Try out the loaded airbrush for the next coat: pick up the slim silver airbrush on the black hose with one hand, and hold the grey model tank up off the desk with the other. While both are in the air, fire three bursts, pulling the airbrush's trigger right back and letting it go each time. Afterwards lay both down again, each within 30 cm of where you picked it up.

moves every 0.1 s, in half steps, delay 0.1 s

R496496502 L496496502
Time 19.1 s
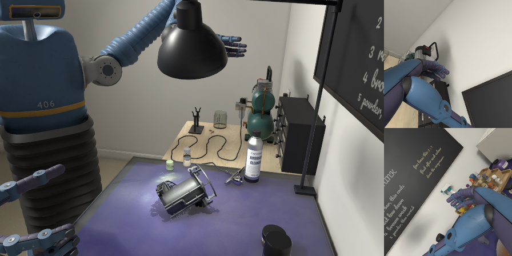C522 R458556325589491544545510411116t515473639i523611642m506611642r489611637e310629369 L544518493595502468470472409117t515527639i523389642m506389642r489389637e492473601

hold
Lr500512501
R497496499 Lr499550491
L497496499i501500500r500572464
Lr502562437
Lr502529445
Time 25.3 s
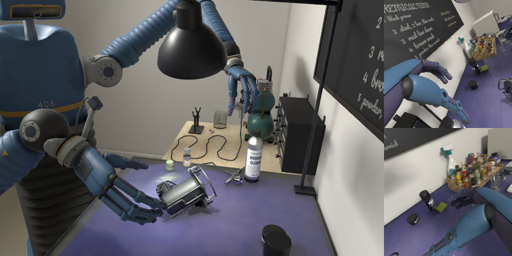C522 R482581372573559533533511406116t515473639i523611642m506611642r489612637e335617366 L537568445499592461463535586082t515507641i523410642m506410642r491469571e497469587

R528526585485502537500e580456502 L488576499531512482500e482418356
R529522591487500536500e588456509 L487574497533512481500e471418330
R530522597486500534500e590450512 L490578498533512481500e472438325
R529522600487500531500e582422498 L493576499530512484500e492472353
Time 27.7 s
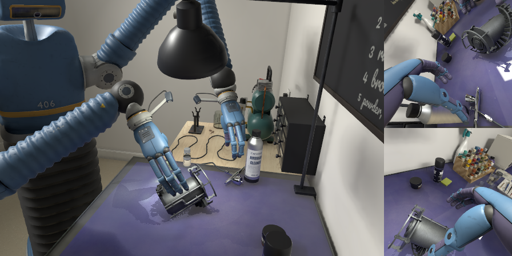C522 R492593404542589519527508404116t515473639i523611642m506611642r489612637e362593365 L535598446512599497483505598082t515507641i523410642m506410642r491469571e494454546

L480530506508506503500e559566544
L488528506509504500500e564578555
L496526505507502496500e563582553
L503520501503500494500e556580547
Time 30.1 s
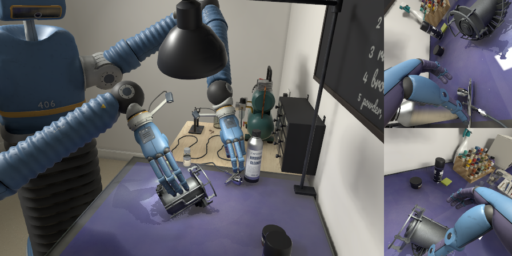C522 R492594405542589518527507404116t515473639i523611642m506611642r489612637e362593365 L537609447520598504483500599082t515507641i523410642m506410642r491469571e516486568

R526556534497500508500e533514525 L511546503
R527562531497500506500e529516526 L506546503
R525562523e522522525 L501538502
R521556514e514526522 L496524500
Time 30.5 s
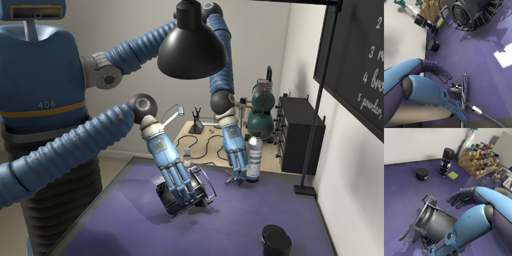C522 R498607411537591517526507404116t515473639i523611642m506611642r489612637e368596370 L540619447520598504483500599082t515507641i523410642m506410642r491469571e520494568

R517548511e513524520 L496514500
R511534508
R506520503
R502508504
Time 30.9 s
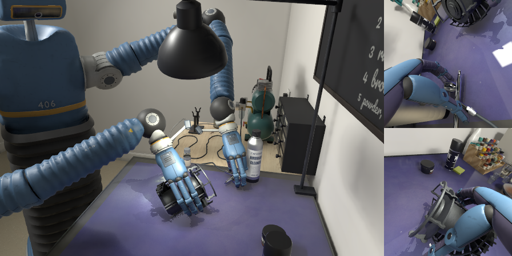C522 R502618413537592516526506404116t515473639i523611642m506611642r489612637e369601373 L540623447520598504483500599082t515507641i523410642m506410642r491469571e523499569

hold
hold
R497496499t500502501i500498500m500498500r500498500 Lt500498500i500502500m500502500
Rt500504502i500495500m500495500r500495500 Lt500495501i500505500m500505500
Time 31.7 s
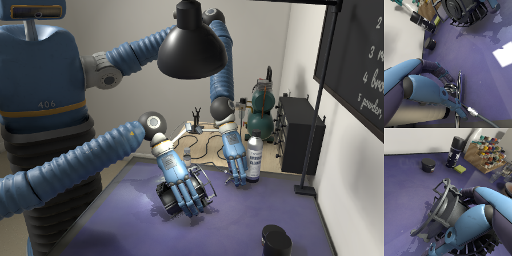C522 R503619413537592516526506404113t515477640i523605642m506606642r490606637e369602374 L540623447520598504483500599068t515500643i523417642m506417642r491469571e523499569

Ri500495500m500495500r500495500 Lt500498501i500501500m500502500
Rt500507500i500495500m500495500r500495500 Lt500490502i500504499m500506499r500499497
Rt500506503i500495500m500495500r500495500 Lt501479503i499509498m500511498r500500496
Rt500510499i500495500m500495500r500495500 Lt501471502i499513497m500514496r500500496
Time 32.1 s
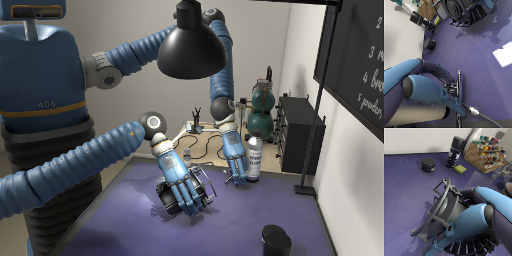C522 R503619413537592516526506404100t515484643i523599642m506599642r490600637e369602374 L540623447520598504483500599062t515497644i523421642m506419642r491468570e523499569

Rt500506498i500495500m500495500r500495500 Lt501474502i499510498r500499496
Ri500495500m500495500r500495500 Li499511498m500515496r500499496
Ri500495500m500495500r500495500 L498498501t501480502i499509499m500512498
Ri500495500m500495500r500495500 Lt501485502i499506500m500510499r500499497
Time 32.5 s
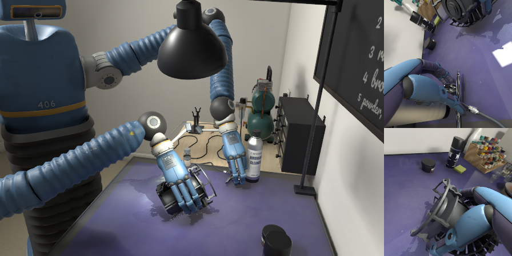C522 R503619413537592516526506404084t516494642i523592642m506593642r490593637e369602374 L540623447520598504483499599056t514493644i524424641m506420641r491467564e522499568

R498496501i500495500m500495500r500495500 Lt501489502i499504500m500508499r500499497
Rt500502499i500495500m500495500r500499500 Lt502492501i499503500m500507499r500499497
Rt500499500i500499500m500495500 Lt502494501i500502500m500506499r500499497
Rm500495500
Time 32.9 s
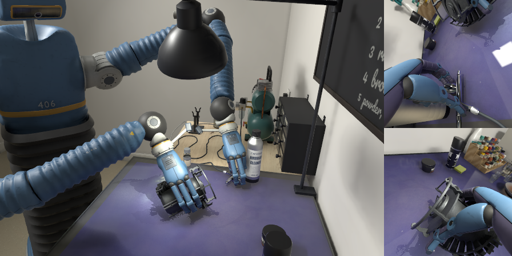C522 R503619413537592516526506404082t515491641i523588642m506586642r490589637e370602374 L540623447520598504483499599057t514494644i524424642m506420642r491466560e522499568

Ri500501500m500495500 Lt501494501m500505499r499498498
Rm500495500 Lt500495501i499501500
Rt500502501m501500500 Lm500504499r500500501
Rt500512504i500493500m500498500r500498500 Lt500496501
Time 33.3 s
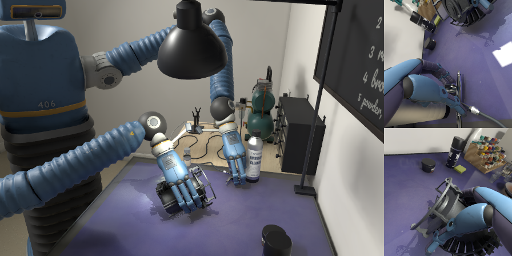C522 R503619413537592516526506404081t515489641i523588642m506581642r490589637e370602374 L540623447520598504483500599058t515495644i524424642m506420642r491464558e522499568

Rt500524505i499487499m500495498r500497500 Lr500501503
Rt500530505i499482498m500491498r500495500 Lt501495501
Ri499482498m500491498r500494500 Lt501493501m500505499r500500501
Rt501523503m500491498 Lt501491501i500502499r500500499
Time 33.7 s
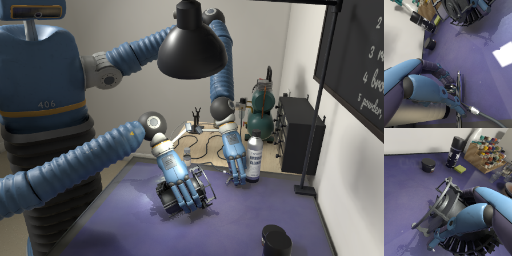C522 R503619413537592516526506404071t515498644i522587642m506580642r490589637e370602374 L540623447520598504483500599059t515495644i523423642m506420642r491465560e523499568

Rr500493499 Lt501492501r500499498
Lt500494501r500499498
Lt500496501i500501500m501504499
Lt500497500i500500501m501503499r500501501
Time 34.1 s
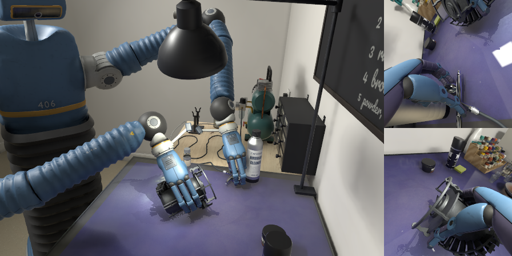C522 R503619413537592516526506404069t515499645i522586642m506579642r490588637e370602374 L540623447520598504483500599058t515495643i524423642m506420642r491465559e522499568

Rt500520502 Lt500498501r500502503
Lt500499501i500499500m500502500r500502504
Lr500502505
Lt501497501m500503500
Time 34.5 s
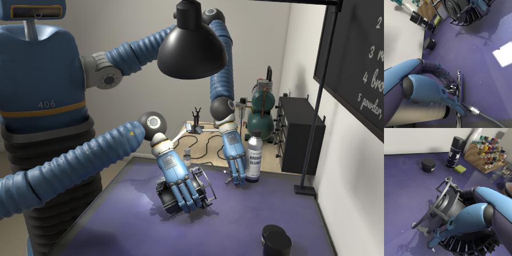C522 R503619413537592516526506404070t515498644i522586642m506579642r490588637e370602374 L540623447520598504483500599060t515496644i524423643m506420642r491466561e523499568

R496496500 Lt501492501i500503499m500505499
Lt501484502i499507499m500509498r500499499
Lt501476502i499510498m500512497r500499497
Lt501480502i499508499m500511497r500499497
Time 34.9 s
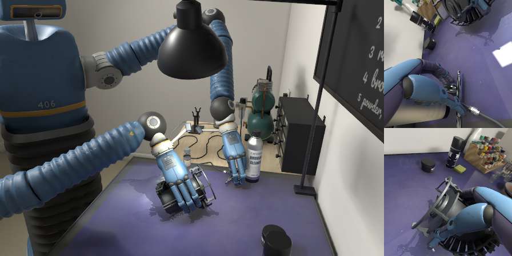C522 R502619413537592516526506404070t515498644i522586642m506579642r490588637e369602374 L540623447520598504483500599058t515495644i524424642m506420642r491467564e523499568

Lt501486502i499505499m500508498r500499497
Rt499520503m499493499r500494500 Lt501491502i499503500m500506499r500499497
R497492499 L496498505t501495501i500501500m500504499r500499497
R497486499 L493498513498500501500t501497501i500499500m500503499r500499499
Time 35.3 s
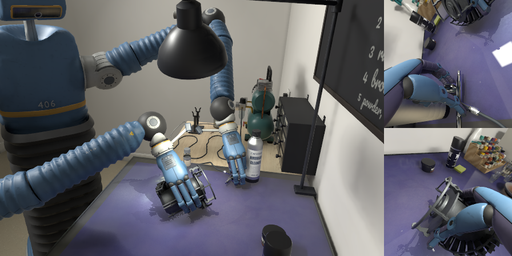C522 R502619413537592516526506404069t515499644i522586642m506579642r489588637e369602374 L540623447520598504483499599058t515494644i524424642m506421642r491466560e522499569

R498476501 L491498525497500504500t501498500r500500501
R498468501 L487496536498500505500r500501503
R496460502 L484496542498500505500t501494501i500502500m500504499
R496456502e512476498 L482496543499500507500m500505500r500500501
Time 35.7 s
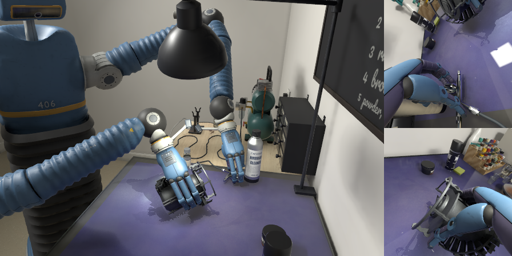C522 R503616413537592516526506404068t514499645i522586642m505579642r489588638e370600374 L538623452518598503483500599059t515495643i524423642m506420642r491466560e521499573

R498456501 L484496542499500507500r500499499
R497456499t500517502r500493500 L484496542499502507500t500496501i499501500m500504500
R496466502 L486498539498500505500t500497501i499500500m500503499r500501500
R498472501 L487496531498500505500t500498500r500501502
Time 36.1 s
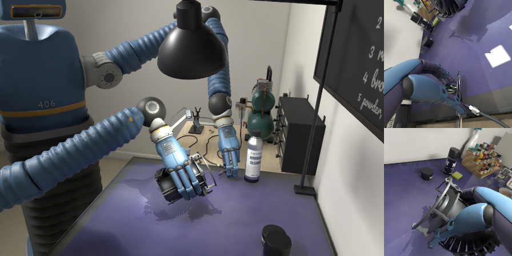C522 R502607413537592516526506404068t514499645i522586642m505579642r489588638e372596373 L535623460513599502484500599058t515495644i524423642m506420642r491465561e518496580

R498482501 L491498522496500505500t500499500m500501500r500500501
L496500513490500503500t500499500i501500500m500500501r500499499
L497504508484502504500t500501500m500499500
L497508508479502504500i500499500m500499500
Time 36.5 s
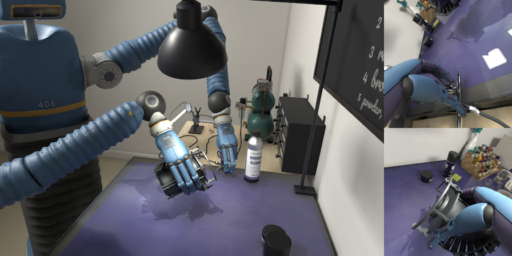C522 R502604413537592516526506404069t514499645i522586642m505578642r489587638e373594373 L534623465510599498484504599059t515495643i523423642m506420642r491465562e516497586

L499508507475502504500t500501500i500498500m500499500
L499508507473500505500t500501500m500499500
R498496501 L499508507475500504500t501504500i500495500m500496500r500500501
L498508505479500502500t501507499i500490500m500492500r500502505
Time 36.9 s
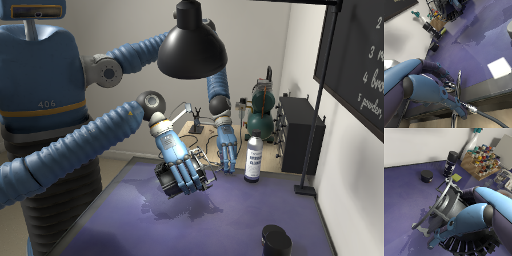C522 R502604413537592516526506404069t514499645i522586642m505578642r489587638e373595373 L534625466507598481484519597065t515499643i524421642m506417643r491465560e515511600

L496506502485502501500t501508498i499489499m500491499r500502506
Li500495500m500495499r500502506
Lt500504499m500501500r500501505
R496496500 Li500502500m500503500
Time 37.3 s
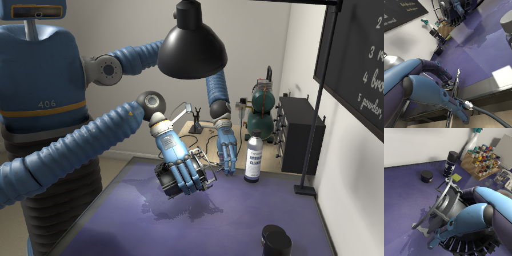C522 R502604413537592516526506404069t514499645i522586642m505578642r489587638e372595373 L534627465505596471485530594083t515507641i524410642m506408642r491467566e514521607

Lt500501499m500503500
Lt500498500i500501500
R498496501 Lt500497500r500501501
Lt500498500
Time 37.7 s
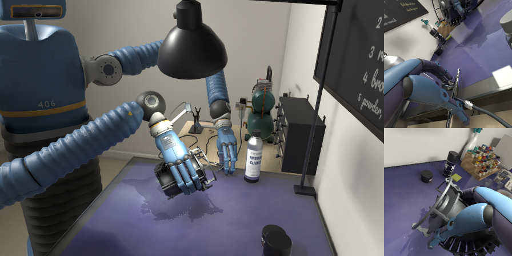C522 R502604413537592516526506404069t514499645i522586642m505578642r489587638e372595373 L534627466505596471485530594080t515507641i524412642m506412642r491468570e513521608

L497496504
L498496505
L497496506
Rt501517502i500484499m500495499
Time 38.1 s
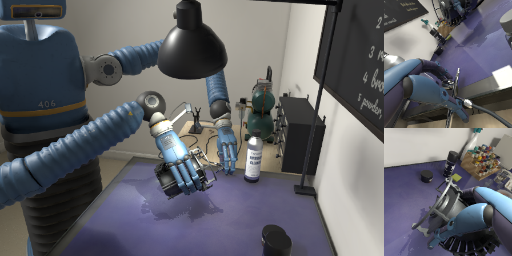C522 R502604413537592516526506404069t514499645i522586642m505578642r489587638e372595373 L534627466505596471485530594077t515504642i524412642m506412642r491469571e513521608

L497498504
L498500501
L498500501
L496500502
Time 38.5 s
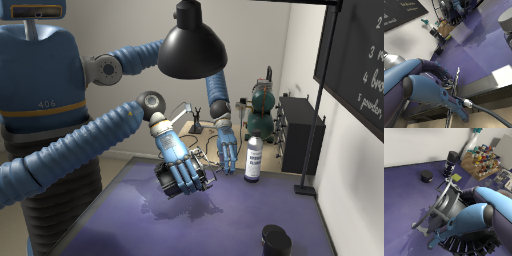C522 R502604413537592516526506404070t515498644i522586642m505579642r489587638e372595373 L534627466505596471485530594077t515504642i524412642m506412642r491469571e513521608

L496500502t499502499
L496500500
L496500500t499503499
L496500502
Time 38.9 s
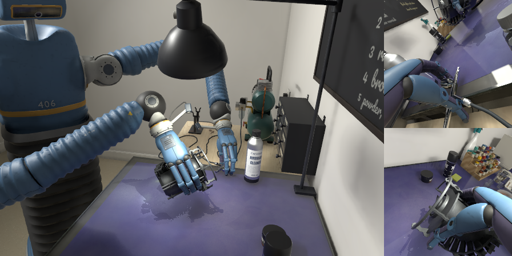C522 R502604413537592516526506404070t515498644i522586642m505579642r489587638e372595373 L534628467505596471485530594077t515504642i524412642m506412642r491469571e513522608

L496502502
L496496502t500501500m501500501
Lt501500500
hold
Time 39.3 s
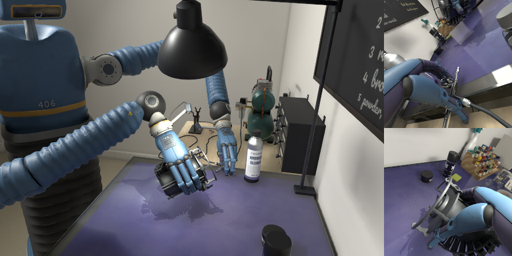C522 R502604413537592516526506404070t515498644i522586642m505579642r489587638e372595373 L534628467505595470485530594079t515506642i524412642m506412642r491469571e513522609

Lt500499500m500501500
hold
hold
Lt500497501i500504500m500504500
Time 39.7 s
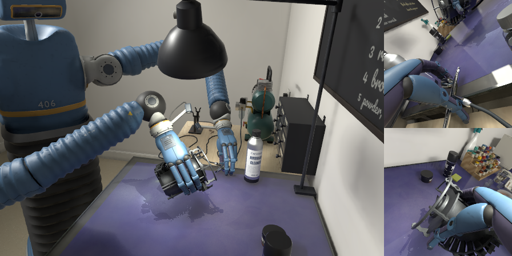C522 R502604413537592516526506404070t515498644i522586642m505579642r489587638e372595373 L534628467505595471485530594078t515505642i524412642m507412642r491469571e513522608

Lt500495501i500505500m500505500
Li500505500
Lt500500499i500501500m500501500
Rt499519502m500496499r500495499 Lt500485503i499508499m500508498r500499498
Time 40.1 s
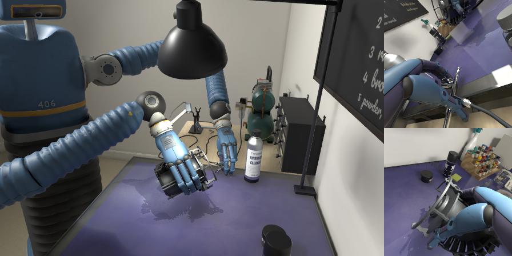C522 R502604413537592516526506404070t515498644i522586642m505579642r489587638e372595373 L534628467505595471485530594074t515502642i524415642m507413642r491469571e513522608

Lt501467504i498517498m499517496r501500496
Lt502453502i498524496m499524494
Li498525496m500524494r500499496
Lt501459499i497528494m501529492r500499496
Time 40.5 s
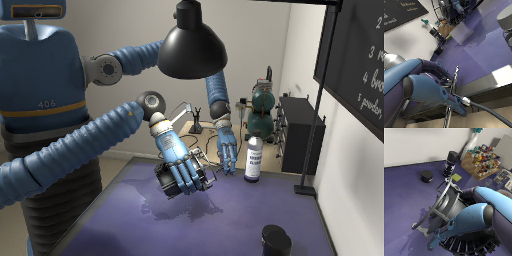C522 R502604413537592516526506404071t514497643i522586642m505579642r489588638e372595373 L534628467505595471485530594063t515493645i524416642m505413642r492469567e513522608

hold
Lr500499497
Lr500499497
hold
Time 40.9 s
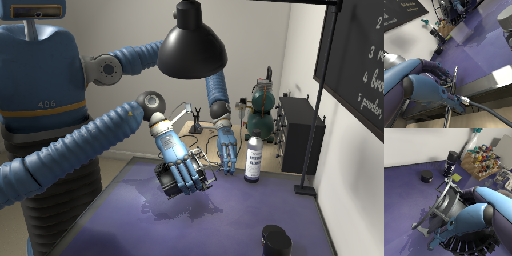C522 R502604413537592516526506404071t514497643i522586642m505579642r489588638e372595373 L534628466505595470485530594060t515489646i525417642m505413642r492467563e513522609

Rt501519503i500484499r500495500 Lr500499497
hold
L496496502
L498480505499500503500r499498498
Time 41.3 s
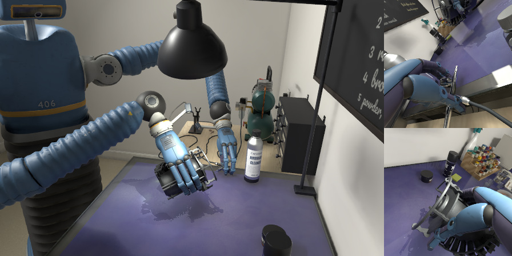C522 R502604413537592516526506404071t514497644i523586642m505579642r489588638e372595373 L534628466505595470485530594059t515489646i525417642m505414642r491466559e513522609

R496494502 L500458513496500505500
R492486506503500492500 L501428520493502508500
R486478512506498486500 L498410526489504513500
R479468520509498478500 L491412522484504517500
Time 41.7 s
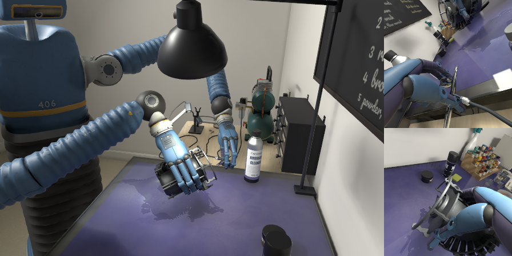C522 R502603414538591517526506404071t514497644i523586642m506579642r489588638e372595372 L534621469501595468484532593059t515490646i525418642m505414642r490464557e510510608

R474460529514500470500 L485430519478504523500
R473456534517500467500e470544502 L481446516475504526500t501463498m501528493
R476454537516500465500e471544504 L478456514472506528500
R476452537516500465500e472546508 L476458510473506530500
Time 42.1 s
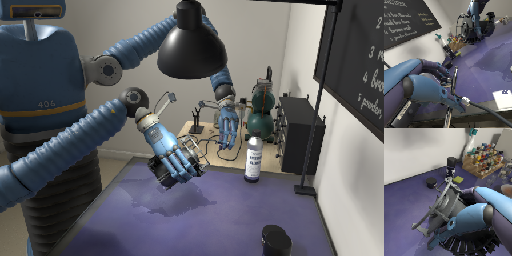C522 R498596420555580524529510405071t514497644i523586642m506579642r489588638e365603372 L531605472487588455481543588059t514490646i525418642m505414642r490464557e503492605

R475454538517498464500e472550512 L473460509473506530500
R474452536517498464500 L472458508472506528500t503463499
R474452536517500464500 L472460508472506528500
R475454538517500464500 L473460509473506530500
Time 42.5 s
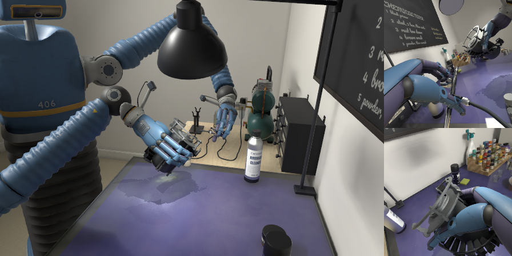C522 R495585428573560533532513406071t514497644i523586642m506579642r489588638e359612373 L525597473467572439475555579060t514491645i525418642m505415642r490464557e501492607

R476456537516500465500t502519503m500496500e481554528 L473460509473506530500
R476454537516500465500e484552531 L472462508472506528500
R476454537517500464500e487554536 L471460506472506528500
R477456539517498464500e489558544 L470462507473506530500
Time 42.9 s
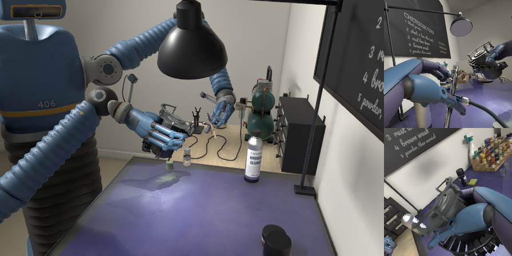C522 R491575436585536538535515408070t515498644i523586642m506579643r489588638e355623379 L519588474452551429465564569060t514491645i525418642m505415642r490464557e502497611

R479456538517498464500e494558548 L470462507473506530500
R480456540516500465500e498558553 L471462504472506528500
R487462540515500468500e504556559 L469462505472506528500
R502472542511500474500e516544557 L469460505472506528500
